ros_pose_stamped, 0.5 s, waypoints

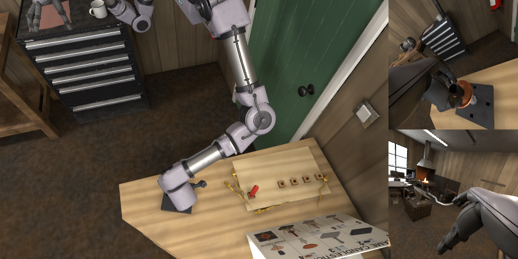R 503 -147 538, 22 52 -82, 88 26 40, 96, tips 15 -12 123, 26 105 124, 5 106 125, -16 106 122, -40 102 103. L 302 454 163, -1 1 -100, -13 99 1, 36, tips 16 -21 124, 23 -72 125, 5 -72 125, -12 -41 60, -28 -39 54. Base. Camera 354 775 1100, -21 -48 -85, -91 42 -1
right_pose: {position: {x: 0.5029, y: -0.1470, z: 0.5382}, orientation: {x: -0.536, y: -0.790, z: -0.291, w: 0.056}}
right_gripper: {position: 0.0960}
right_thumb: {thumb_x: 0.0150, thumb_y: -0.0121, thumb_z: 0.1231}
right_index: {index_x: 0.0259, index_y: 0.1055, index_z: 0.1244}
right_middle: {middle_x: 0.0050, middle_y: 0.1064, middle_z: 0.1253}
right_ring: {ring_x: -0.0161, ring_y: 0.1062, ring_z: 0.1217}
right_little: {little_x: -0.0397, little_y: 0.1021, little_z: 0.1032}
left_pose: {position: {x: 0.3017, y: 0.4540, z: 0.1631}, orientation: {x: 0.066, y: -0.998, z: -0.004, w: 0.005}}
left_gripper: {position: 0.0362}
left_thumb: {thumb_x: 0.0157, thumb_y: -0.0208, thumb_z: 0.1241}
left_index: {index_x: 0.0228, index_y: -0.0723, index_z: 0.1254}
left_middle: {middle_x: 0.0050, middle_y: -0.0717, middle_z: 0.1249}
left_ring: {ring_x: -0.0116, ring_y: -0.0414, ring_z: 0.0597}
left_little: {little_x: -0.0275, little_y: -0.0392, little_z: 0.0536}
base: {forward: 0.0000, left: 0.0000, turn_left: 0.000}

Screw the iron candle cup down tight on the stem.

right_pose: {position: {x: 0.5030, y: -0.1470, z: 0.5383}, orientation: {x: -0.537, y: -0.790, z: -0.290, w: 0.056}}
right_thumb: {thumb_x: 0.0150, thumb_y: -0.0120, thumb_z: 0.1231}
right_index: {index_x: 0.0259, index_y: 0.1054, index_z: 0.1244}
right_middle: {middle_x: 0.0050, middle_y: 0.1063, middle_z: 0.1253}
right_ring: {ring_x: -0.0161, ring_y: 0.1062, ring_z: 0.1218}
right_little: {little_x: -0.0397, little_y: 0.1020, little_z: 0.1032}
left_pose: {position: {x: 0.3009, y: 0.4548, z: 0.1630}, orientation: {x: 0.513, y: -0.858, z: -0.003, w: 0.004}}
left_gripper: {position: 0.0375}
left_thumb: {thumb_x: 0.0147, thumb_y: -0.0203, thumb_z: 0.1247}
left_index: {index_x: 0.0232, index_y: -0.0729, index_z: 0.1254}
left_middle: {middle_x: 0.0050, middle_y: -0.0722, middle_z: 0.1248}
left_ring: {ring_x: -0.0114, ring_y: -0.0401, ring_z: 0.0658}
left_little: {little_x: -0.0274, little_y: -0.0380, little_z: 0.0589}
base: {forward: 0.0000, left: -0.0001, turn_left: 0.000}
